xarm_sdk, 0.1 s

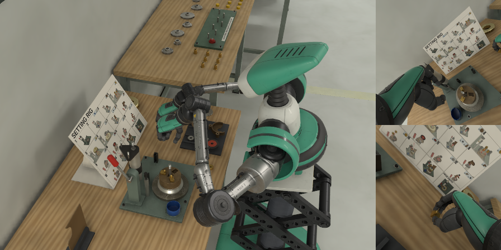R 551 -148 37, 0 0 -100, 98 22 0, 11, tips 16 35 123, 24 61 125, 7 61 125, -9 40 59, -21 40 53. L 420 200 311, 0 0 -100, -100 1 0, 15, tips 15 -26 124, 15 -68 125, 6 -43 74, -10 -40 66, -21 -38 60. Base. Camera 88 1183 1321, 19 -71 -67, -96 -27 1
right.set_servo_cartesian([550.5, -147.6, 37.0, 179.9, -0.1, 102.8])
right.set_gripper_position(97)
right.move_thumb(15.7, 35.1, 123.4)
right.move_index(23.8, 61.1, 125.1)
right.move_middle(7.0, 60.9, 124.8)
right.move_ring(-9.5, 39.9, 58.6)
right.move_little(-21.3, 40.0, 52.9)
left.set_servo_cartesian([419.7, 199.9, 311.4, 179.8, 0.1, -90.3])
left.set_gripper_position(131)
left.move_thumb(14.7, -25.8, 124.0)
left.move_index(14.9, -67.8, 125.3)
left.move_middle(6.1, -43.4, 73.8)
left.move_ring(-9.6, -40.4, 65.7)
left.move_little(-21.4, -38.5, 60.2)
base.move(0.0, 0.0, 0.0)

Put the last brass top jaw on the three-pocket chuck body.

right.set_servo_cartesian([550.6, -147.3, 41.6, 179.9, -0.1, 102.8])
right.set_gripper_position(0)
right.move_thumb(16.7, 50.9, 117.5)
right.move_index(22.4, 53.5, 122.1)
right.move_middle(6.2, 52.2, 121.2)
right.move_ring(-10.4, 40.9, 56.6)
right.move_little(-21.3, 41.0, 50.9)
left.set_gripper_position(134)
left.move_thumb(14.6, -25.7, 124.0)
left.move_index(14.7, -67.7, 125.3)
left.move_middle(6.0, -43.3, 73.8)
left.move_ring(-9.7, -40.3, 65.1)
left.move_little(-21.2, -38.5, 60.0)
